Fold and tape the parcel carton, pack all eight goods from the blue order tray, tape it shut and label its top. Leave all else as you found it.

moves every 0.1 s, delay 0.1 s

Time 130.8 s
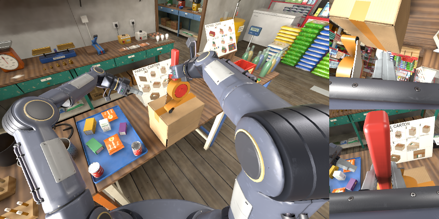C545 R507580391457550575589509545022e532536269 L466617395580557518465520592000e409568308 E500545

R531515496480523523500 L499502484493492500500e495490486
R531517495480525524500 L498502484493492499500
R531519496481525523500 L498502484493492499500
R532520496481526523500 L498502485493492500500
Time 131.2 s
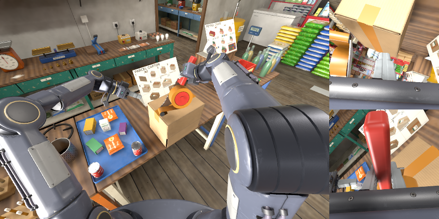C545 R519587389463558573587549505022e529538270 L465618389578558521455530584000e407563302 E500545

R532517496482527522500e488507515 L498502485493491500500
R531514495482527522500e487508515 L499502484493491499500
R530513495483528522500e490508517 L498502484493492499500
R530513496484528521500e492508517 L498501485494492499500
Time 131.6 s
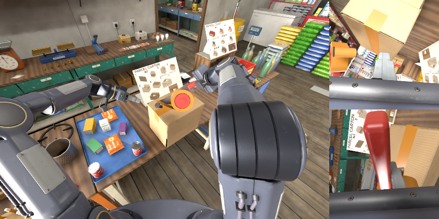C545 R531594389469565569564568465022e524540275 L464619384576560525446537575000e406557295 E500545

R531513496485529521500e493509518 L498501485494492499500
R532513495485531521500 L498502484493491499500
R531513495485531521500 L499502484493491499500
R531513495486532521500 L499502484494491499500
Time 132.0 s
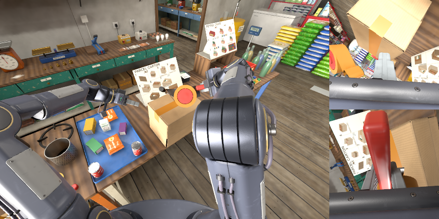C545 R545601387477573564513568427022e521543282 L462620377574561529437546562000e407553289 E500545

R531513495487532520500 L498502484494492498500
R531513495488532519500e497512523 L498502484494492498500
R530512495489532518500 L498502485494492498500
R531513495489534518500 L498502484493491499500
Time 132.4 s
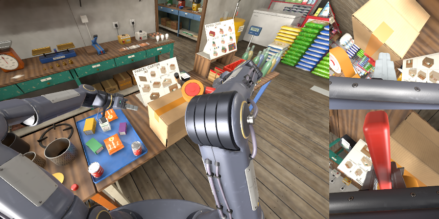C545 R558607386485580558460549422022e520548290 L462621371571562532431553550000e408549283 E500545

R531512495490535518500 L498502484493491498500
R531512495491534517500 L499501484494491498500
R531512495492535516500e503517523 L497502484494491498500
R531512495493535515500 L498502484494491498500
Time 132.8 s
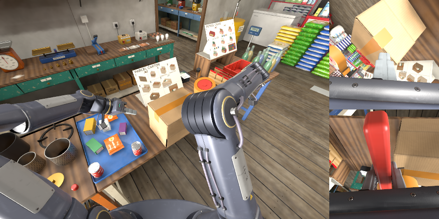C545 R571613384492586551417522449022e521553299 L461623364569564536427559535000e409546276 E500545

R530512495494536514500 L498503485494491498500
R526509496496531511500 L498501487495493498500
R513504497499516506500 L499500492
L500500496499499500500
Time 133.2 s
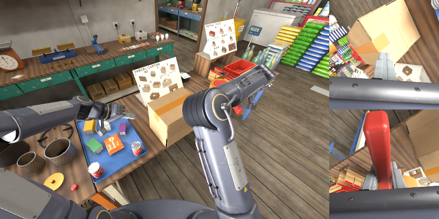C545 R583619383500590543400501496022e523560308 L459624359566565539426564520000e411543270 E500545

hold
hold
hold
R501498499502500500500
R500497499
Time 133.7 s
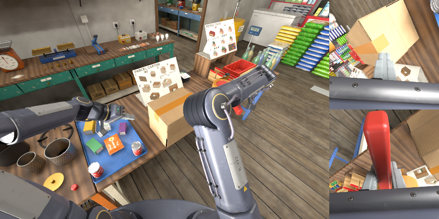C545 R584619383500590543400500500022e523560309 L459624358565565539425564519000e411543270 E500545

L500499499
hold
hold
hold
B501496503
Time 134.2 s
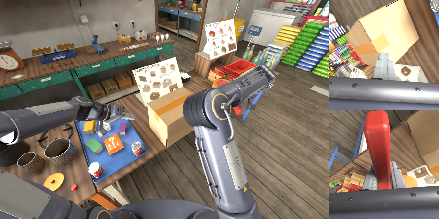C545 R584619383500590543400500500022e523560309 L459624358565565539425564519000e411543270 E500545

B503489510
B507479519
B510470528
B513460536
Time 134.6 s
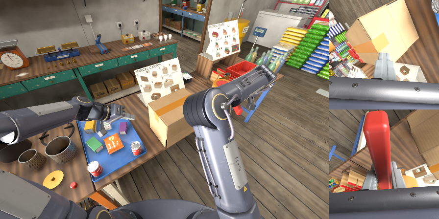C545 R585619383500590544400501500022e524560309 L460624358566565539426564519000e412543270 E500545

B515454542
B519447550
B521442554
B522437558
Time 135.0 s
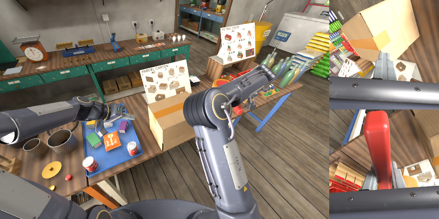C545 R584619383500590544400500500022e521560308 L460624358565565539425564519000e409543271 E500545

B523434561
B523435560
B523435560
B523436560
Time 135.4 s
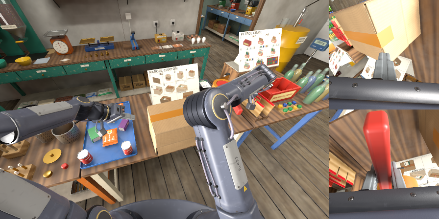C545 R584619383500590543400500500022e521560307 L459624358565565539425564519000e408543271 E500545

B522440556
B520445551
B517450546
B514457540
